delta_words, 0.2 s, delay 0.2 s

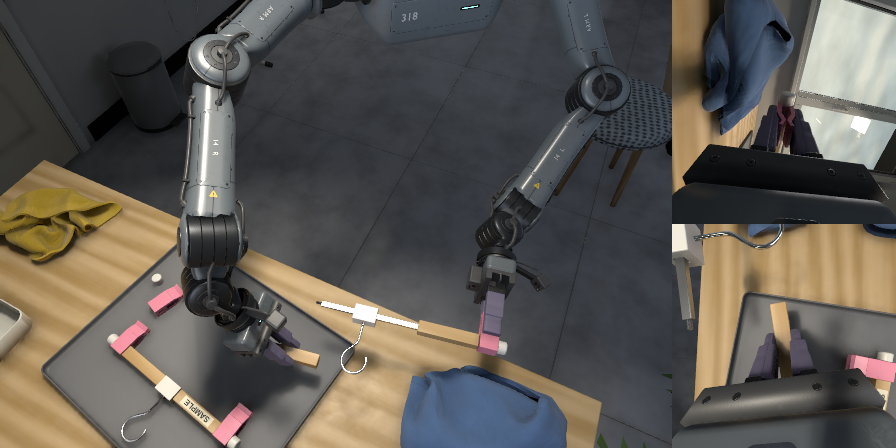R -111 798 327, 49 86 -14, -27 0 -96, 21. L 231 754 339, -27 0 -96, 3 -100 0, 21. Camera 1630, -3 80 60, 100 3 0

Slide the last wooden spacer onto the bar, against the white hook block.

R left 19 up 26 away 44 close 21 L up 1 tipaway 0 close 21
